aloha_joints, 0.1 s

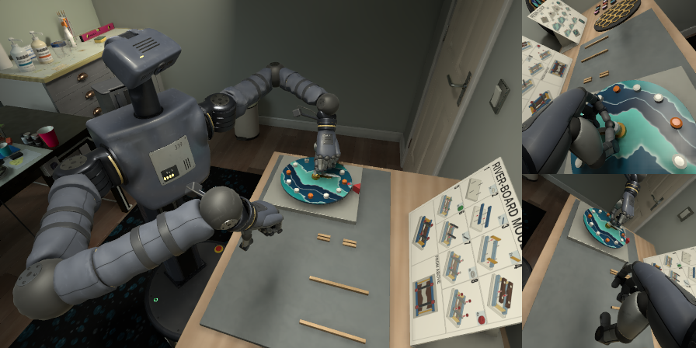R joints 95 31 -78 96 114 -72 -30, 485 -9 183, 0 0 -100, -10 100 0, 28, tips 16 18 106, 16 77 107, 6 44 74, -10 40 66, -21 39 59. L joints 78 102 -77 119 117 -59 -32, 383 375 92, -8 -9 -99, -71 70 0, 3, tips 18 -33 107, 19 -58 108, 7 -44 66, -10 -42 58, -21 -41 53. Torso joints 631. Base. Camera 816 -305 742, -56 53 -64, 72 69 -5
[1.355, 1.773, -1.345, 2.080, 2.045, -1.036, -0.550, 0.03, 0.018, -0.033, 0.107, 0.019, -0.058, 0.108, 0.007, -0.044, 0.066, -0.010, -0.042, 0.058, -0.021, -0.041, 0.053, 1.661, 0.542, -1.356, 1.677, 1.989, -1.253, -0.525, 0.29, 0.016, 0.018, 0.106, 0.016, 0.077, 0.107, 0.006, 0.044, 0.074, -0.010, 0.040, 0.066, -0.021, 0.039, 0.059, 0.631, 0.000, 0.000, 0.000]

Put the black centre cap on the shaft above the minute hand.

[1.349, 1.774, -1.351, 2.082, 2.042, -1.025, -0.554, 0.00, 0.017, -0.035, 0.106, 0.018, -0.055, 0.107, 0.007, -0.044, 0.066, -0.010, -0.042, 0.058, -0.021, -0.041, 0.053, 1.661, 0.542, -1.356, 1.678, 1.989, -1.253, -0.525, 0.29, 0.016, 0.017, 0.106, 0.016, 0.077, 0.108, 0.006, 0.044, 0.074, -0.010, 0.040, 0.066, -0.021, 0.039, 0.060, 0.631, 0.000, 0.000, 0.000]
